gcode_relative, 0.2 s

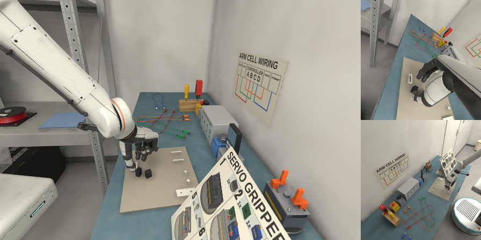R 383 344 73, 0 3 -100, 16 99 3, 43, tips 21 34 177, 34 98 178, 9 99 178, -14 57 93, -30 56 84. Base. Camera 582 -182 518, -7 90 -44, 100 9 4

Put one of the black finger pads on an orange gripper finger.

G91 G1 X-0.7 Y-0.2 Z-1.0
